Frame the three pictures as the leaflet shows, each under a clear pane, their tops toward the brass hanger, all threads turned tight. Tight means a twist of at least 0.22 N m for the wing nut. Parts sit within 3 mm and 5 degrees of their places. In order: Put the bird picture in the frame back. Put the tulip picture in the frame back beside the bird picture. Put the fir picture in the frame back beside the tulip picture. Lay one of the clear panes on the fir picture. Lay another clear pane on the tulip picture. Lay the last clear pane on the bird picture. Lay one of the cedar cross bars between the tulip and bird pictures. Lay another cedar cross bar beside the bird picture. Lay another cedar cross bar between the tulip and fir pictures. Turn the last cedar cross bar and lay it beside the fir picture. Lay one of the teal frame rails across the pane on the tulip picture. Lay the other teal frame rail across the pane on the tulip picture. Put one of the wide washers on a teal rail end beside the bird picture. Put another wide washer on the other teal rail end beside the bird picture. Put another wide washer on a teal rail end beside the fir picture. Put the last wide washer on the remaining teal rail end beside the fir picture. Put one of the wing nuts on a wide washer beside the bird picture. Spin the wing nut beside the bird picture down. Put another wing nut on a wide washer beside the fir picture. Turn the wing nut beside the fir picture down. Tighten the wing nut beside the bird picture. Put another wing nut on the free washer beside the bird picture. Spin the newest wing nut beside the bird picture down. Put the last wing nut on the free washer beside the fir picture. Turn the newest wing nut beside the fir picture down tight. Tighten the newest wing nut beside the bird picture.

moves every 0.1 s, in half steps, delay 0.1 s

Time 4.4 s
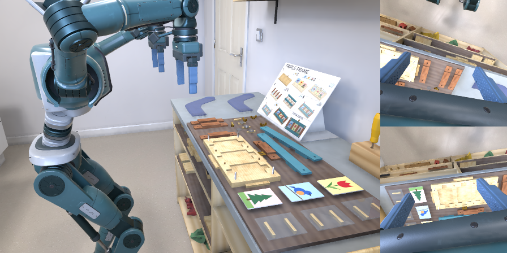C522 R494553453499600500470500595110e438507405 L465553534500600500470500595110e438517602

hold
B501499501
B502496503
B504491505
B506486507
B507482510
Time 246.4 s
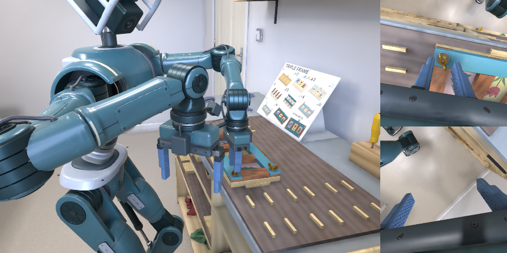C522 R496587380499600500589501455110e438547335 L528613445500600499480501598032e527540519

L494494532500470500500
L494500538500466500500
L492500539500464500500
L493500541500462500500
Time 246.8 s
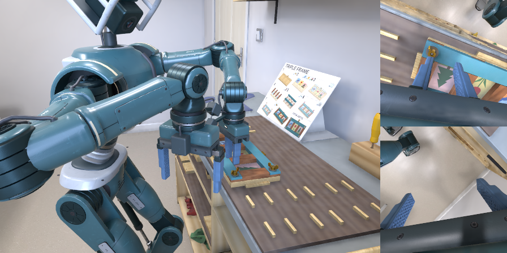C522 R496587380499600500589501455110e438547335 L527611452500600499458501591036e527538527

L493502541501462501500e498490537
L492502539501462501500e497488535
L491500538500464500500e495490534
L492500539500464500500
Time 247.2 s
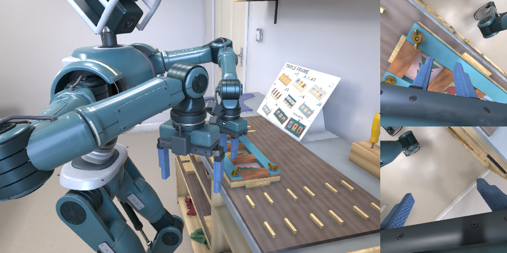C522 R496587380499600500589501455110e438547335 L525611461500600499434500575036e527536535

L493500541500462500500
L492500539500462500500
L492500539501464501500
L492500539501464501500
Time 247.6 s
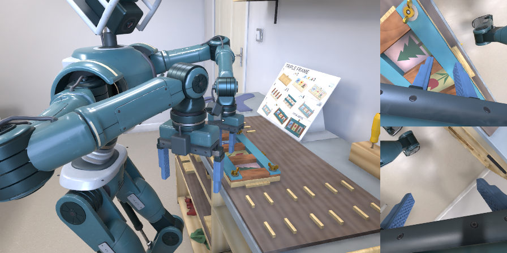C522 R496587380499600500589501455110e438547335 L523611469500600499415500553036e525535543

L492500539500464500500
L492500539500464500500
L492500539500464500500
L492500539500462500500
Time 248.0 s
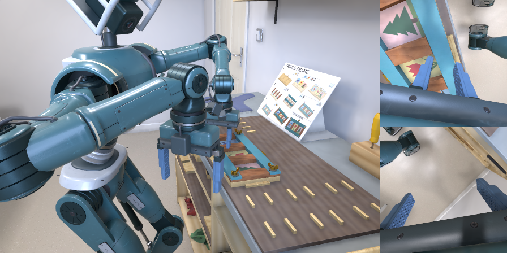C522 R496587380499600500589501455110e438547335 L521611478500600499404500527036e522534552

L492500539500462500500
L492500539500464500500
L492500539501464501500e483490534
L492500539501464501500e481490533
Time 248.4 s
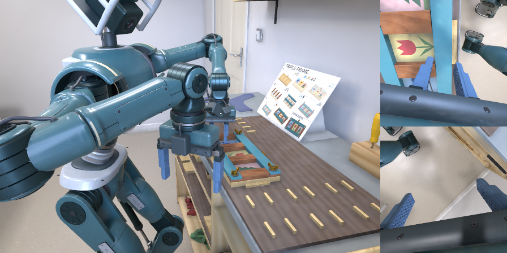C522 R496587380499600500589501455110e438547335 L520611487500600499400500499036e518533561

L492500539501464499500e481500536
L492500539501464499500e480502537
L492502539500462500500
L494500538500462500500
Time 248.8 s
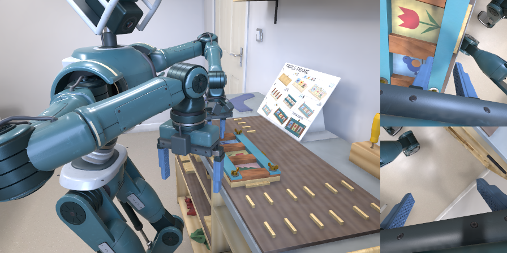C522 R496587380499600500589501455110e438547335 L518611496500600500404500471036e513534569

L492500539500464500500
L492500539500464500500
L492500539501464501500
L492500539501464501500
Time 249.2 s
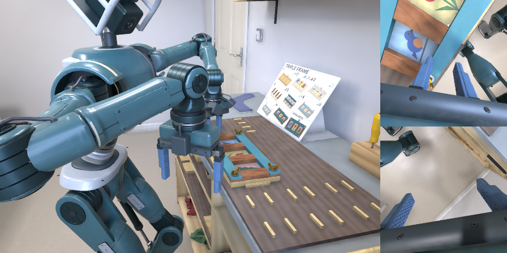C522 R496587380499600500589501455110e438547335 L516611504500600500416500445036e507535577

L492500539500462500500
L492500539500462500500
L492500539500464500500
L492502536500468500500
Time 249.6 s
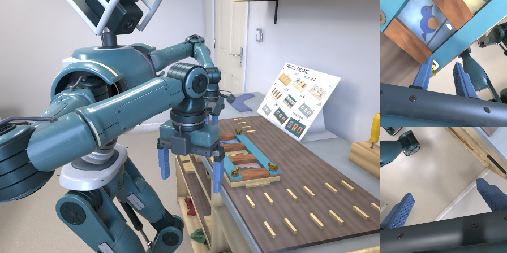C522 R496587380499600500589501455110e438547335 L514611513500600500436500424036e499537586

L494502529500472500500e470502524
L496508520501482501500
L498512510501490501500
hold
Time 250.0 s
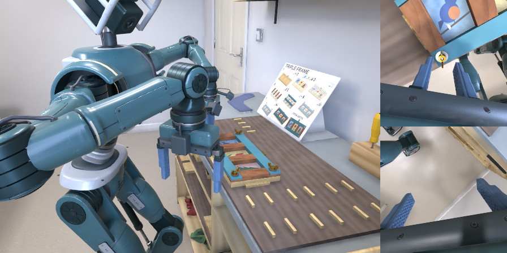C522 R496587380499600500589501455110e438547335 L513612519500600500450500413036e494538589

L501502501
hold
hold
L500514500
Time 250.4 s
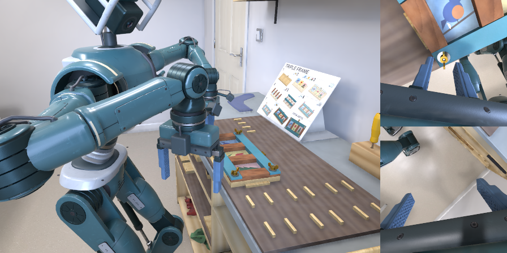C522 R496587380499600500589501455110e438547335 L513613519500600500451500413036e494539589

L500528500501500499492
L500530500
L500522500
L500512500
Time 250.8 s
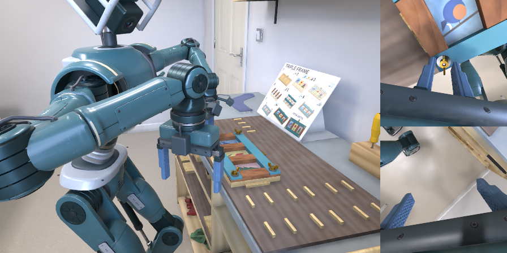C522 R496587380499600500589501455110e438547335 L513619519500600501451501413028e496541588

hold
L500500500
L500500500499500499483
hold
hold
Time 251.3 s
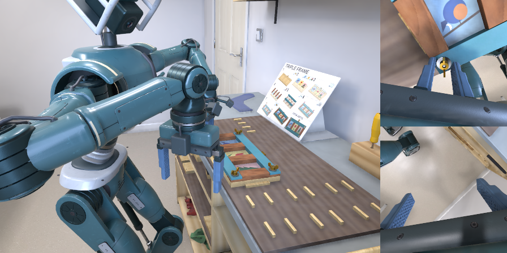C522 R496587380499600500589501455110e438547335 L513619519501600500451501413023e496541589

hold
L501500501501508501500
L501500501501542501500
L501500501500578500496
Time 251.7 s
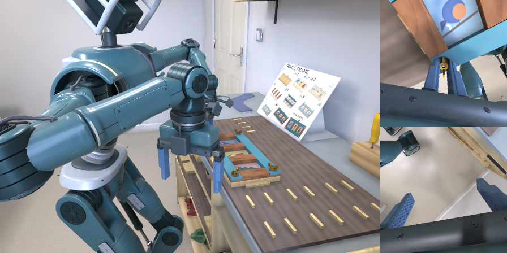C522 R496587380499600500589501455110e438547335 L513619519500600500445500416014e496541588

L500500503500596500500e500492497
L500500503500600500500
L500500503500600500500
L500500503500600500500e500496497
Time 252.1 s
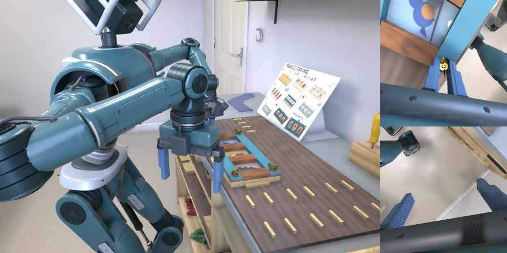C522 R496587380499600500589501455110e438547335 L513619519500600500404500472014e496540589

L500500503501602499500
L501500501501602499500
L501500501501602501500
L501500501501594501500
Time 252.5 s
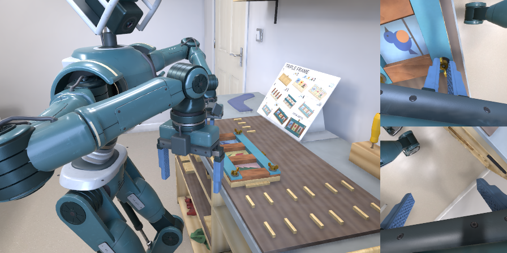C522 R496587380499600500589501455110e438547335 L513619519501600500411501545014e496540588

L501500501500560500500
L500500503501524499505
hold
hold
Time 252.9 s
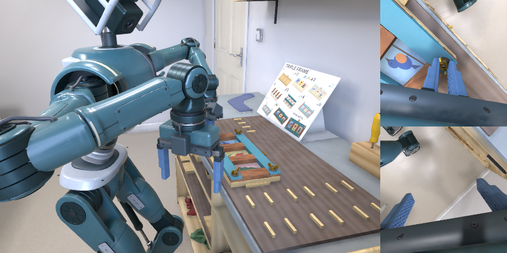C522 R496587380499600500589501455110e438547335 L513619519500600500431501573015e496540588

hold
hold
L501500501500502500517
hold
hold
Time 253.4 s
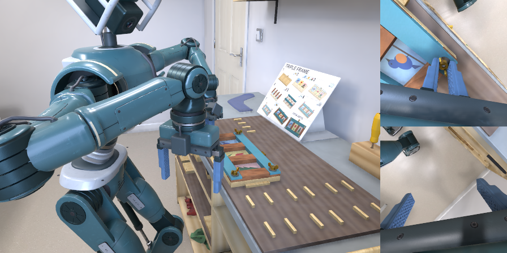C522 R496587380499600500589501455110e438547335 L513619519500600499432501573026e496540589

hold
hold
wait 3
L499488499
L499470499
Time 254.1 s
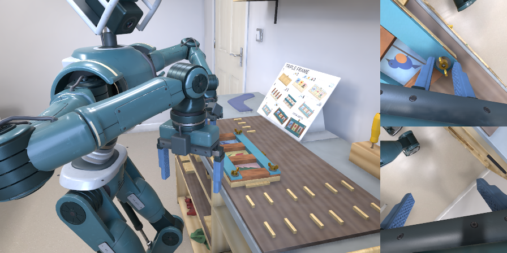C522 R496587380499600500589501455110e438547335 L513619519500600500432500573032e495540589

L502446493
L504430480500500500540
L509430457500500500540
L514440434500500500540
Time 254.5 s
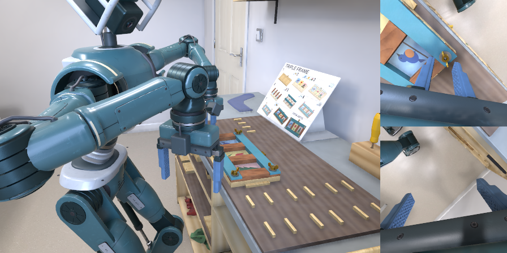C522 R496587380499600500589501455110e438547335 L514606516501600500432501573041e497534586

L516448422500500500540
L517452417500500500540
L517456420500500500540
L514460429500500500538
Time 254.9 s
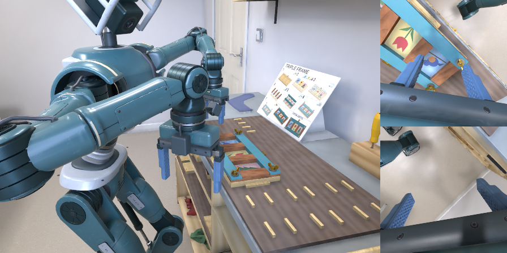C522 R496587380499600500589501455110e438547335 L518595499501600500432500573077e510525571

L510470448e522476453
L508482466e512482471
L504492483e505490485
hold
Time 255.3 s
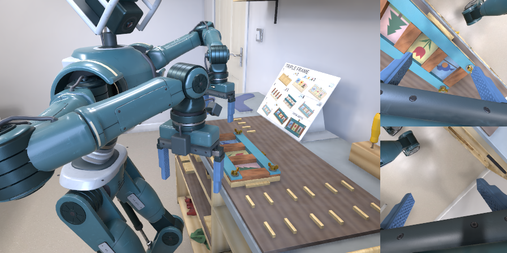C522 R496587380499600500589501455110e438547335 L520589489501600500432500573110e513521563

hold
hold
hold
hold
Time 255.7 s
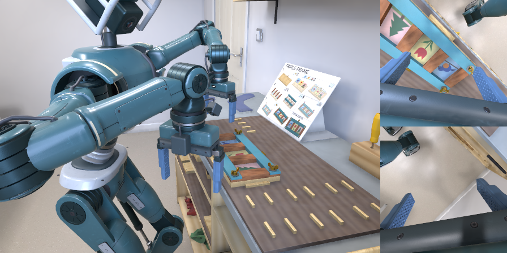C522 R496587380499600500589501455110e438547335 L520589489501600500432500573110e513521563

hold
hold
hold
hold
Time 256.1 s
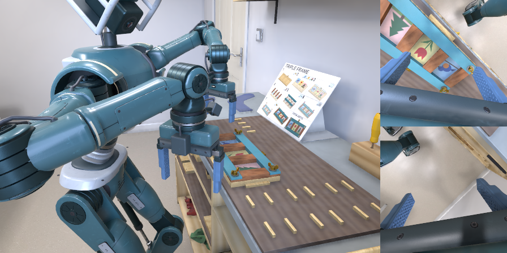C522 R496587380499600500589501455110e438547335 L520589489501600500432500573110e513521563

done
